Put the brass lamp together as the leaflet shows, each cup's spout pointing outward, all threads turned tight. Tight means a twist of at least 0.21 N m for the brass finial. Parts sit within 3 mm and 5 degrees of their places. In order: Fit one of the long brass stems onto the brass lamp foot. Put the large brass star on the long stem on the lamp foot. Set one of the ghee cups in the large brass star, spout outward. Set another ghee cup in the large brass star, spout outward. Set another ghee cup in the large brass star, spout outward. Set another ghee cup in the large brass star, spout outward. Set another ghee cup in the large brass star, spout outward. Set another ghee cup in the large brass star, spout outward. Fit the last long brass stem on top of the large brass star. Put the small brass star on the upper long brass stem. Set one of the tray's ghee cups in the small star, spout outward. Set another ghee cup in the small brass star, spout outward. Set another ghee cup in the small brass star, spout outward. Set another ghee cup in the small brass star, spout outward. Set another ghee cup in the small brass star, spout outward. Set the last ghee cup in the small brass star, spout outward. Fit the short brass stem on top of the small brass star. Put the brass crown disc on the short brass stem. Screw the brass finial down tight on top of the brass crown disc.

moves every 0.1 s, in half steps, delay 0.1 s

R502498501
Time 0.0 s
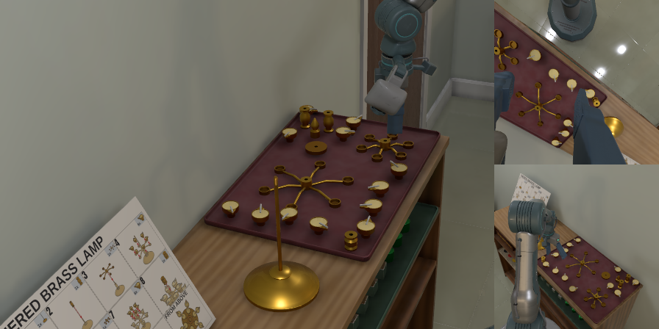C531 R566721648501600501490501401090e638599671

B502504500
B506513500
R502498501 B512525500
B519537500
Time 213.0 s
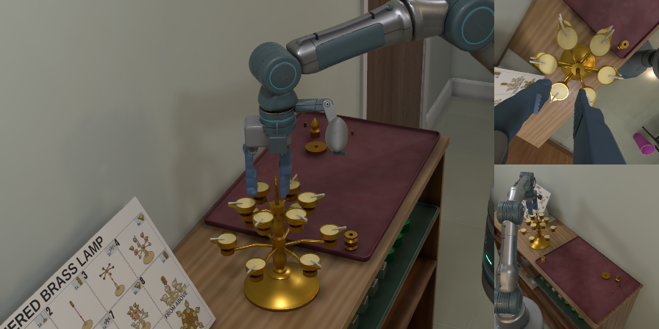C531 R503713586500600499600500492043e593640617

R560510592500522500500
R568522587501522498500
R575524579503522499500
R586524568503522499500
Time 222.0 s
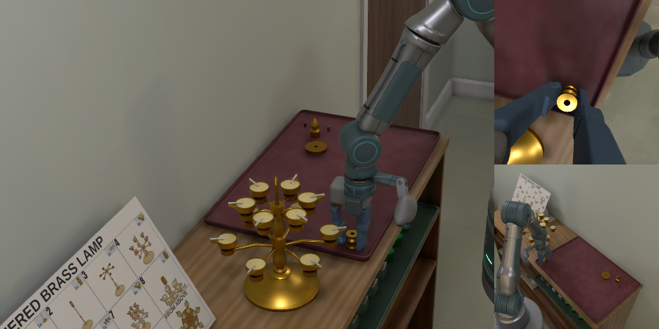C531 R543776620500600500590500457027e598634628

R502438501
R501406498
R497394497
R490388492
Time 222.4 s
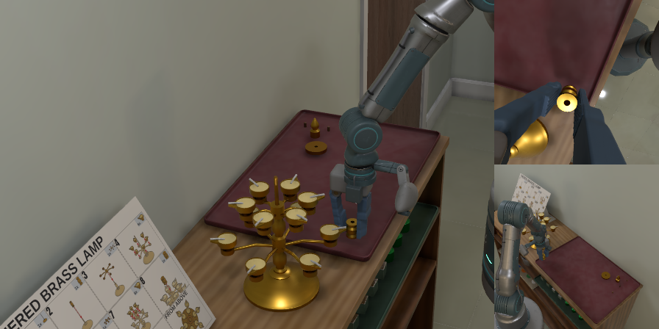C531 R543763619499600500590500457027e609628630

R485388488
R481390482
R476392478
R468398471
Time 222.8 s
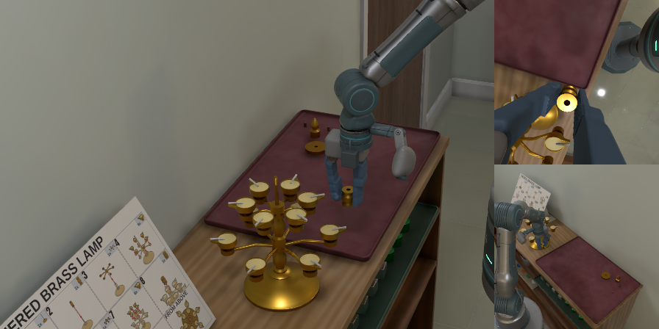C531 R539740616500600500590500457027e619623631

R459402466
R451410459
R445418452
R437430445
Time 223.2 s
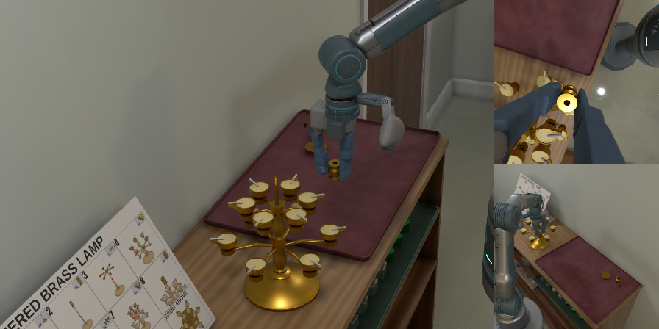C531 R530721609500600500590500457027e616624628

R430440440
R427448437
R426454436
R425460438
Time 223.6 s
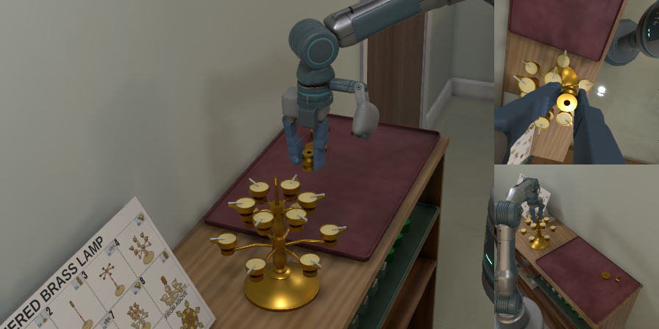C531 R513708595500600501590500457027e604632622

R430468442
R446488455
R466506470
R485508488
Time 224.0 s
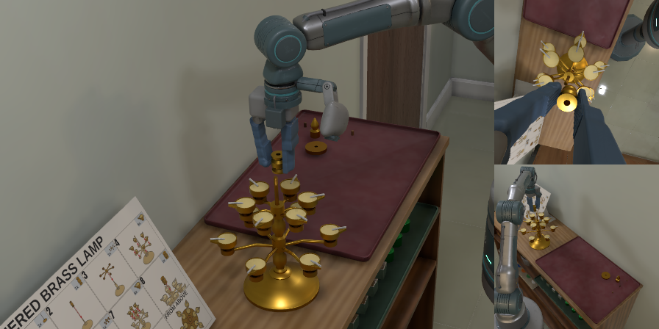C531 R502705586500600501590500457027e592642616

R496502499
hold
hold
hold
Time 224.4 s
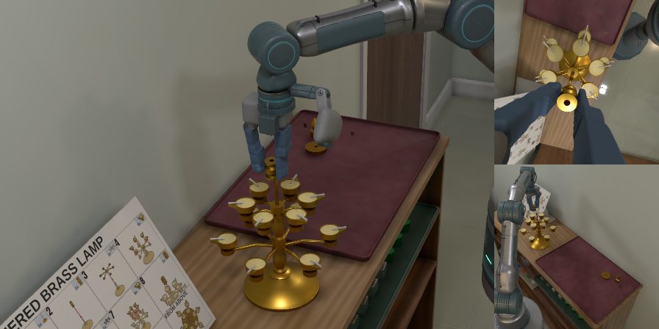C531 R501706585500600500590500457027e591642615

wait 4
R503496503
hold
hold
R508500514498498499500
R510504525
R510506531
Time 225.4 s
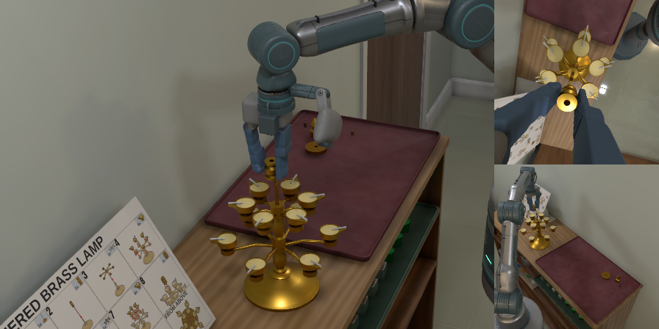C531 R501707586500600500591500458027e592641617

R509504527
R507502515
hold
hold
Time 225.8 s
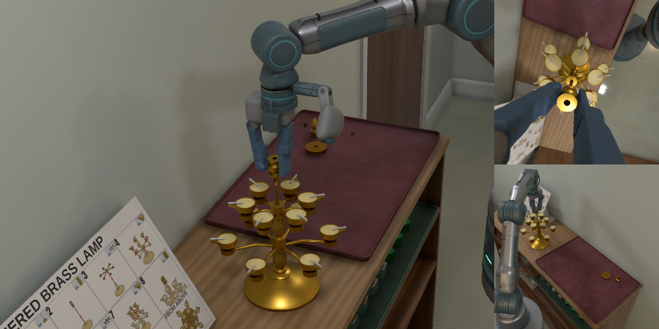C531 R502708590500600499591500458027e593640618

hold
R504500501
R504504501
R504506501
R501506503499500502500
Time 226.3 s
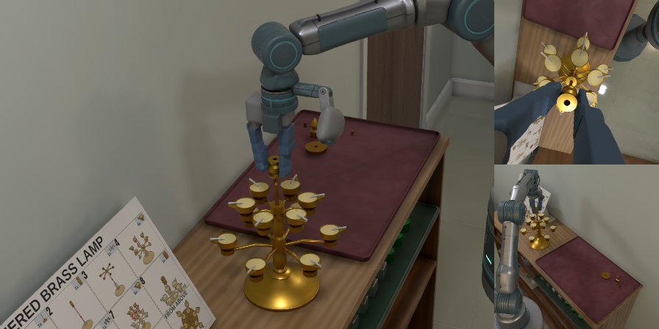C531 R503709590500600500591499458027e593640618

R501506503
R503508503
R504506501
hold
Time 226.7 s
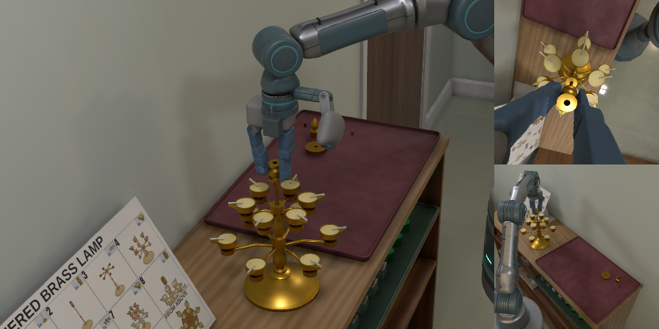C531 R502711590500600499591500458027e593640618

hold
hold
R501524503
R501552503
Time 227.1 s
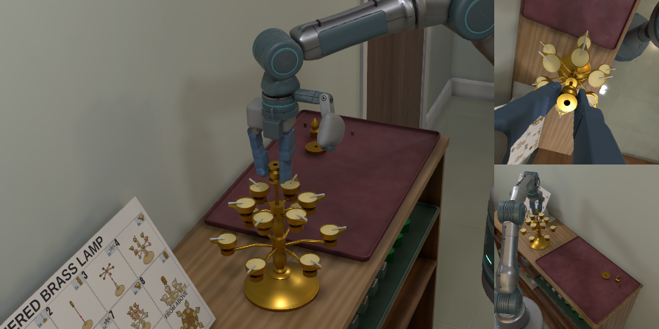C531 R502713590500600499591500458027e593640618

R503562503
R504546501
R504530501
R504518501
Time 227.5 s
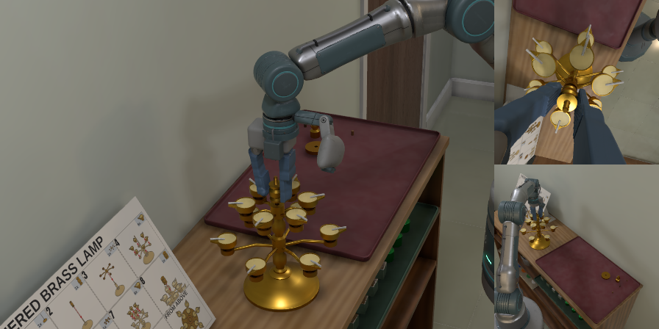C531 R502724590500600499591500458027e592641618

R501508503
hold
hold
R504498501500500500510
R504498501500500500508
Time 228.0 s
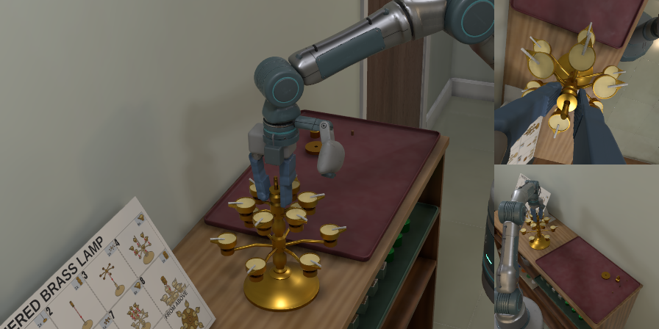C531 R502725590500600499591500458027e592641618

hold
hold
hold
hold
R506474502
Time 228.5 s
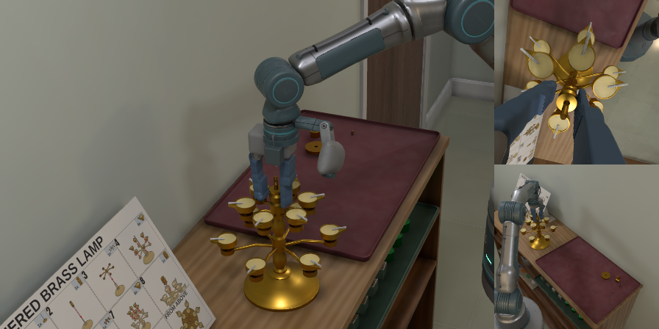C531 R502725590500600499591500458035e592641618

R506448500500500500534
R506422500
R506416507
R510432536
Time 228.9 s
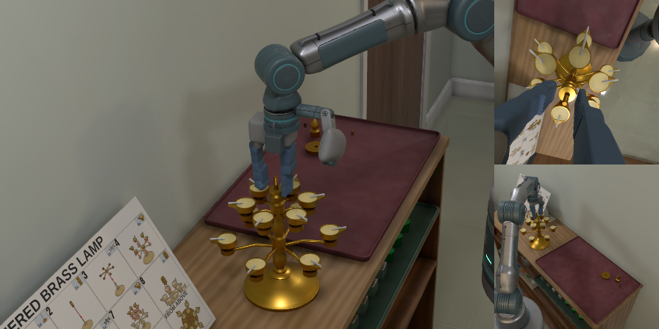C531 R503714590500600499591500458045e594639619

R517460568499502497500
R521492593499504497500
R523514600499504497500
R524530603501504498500
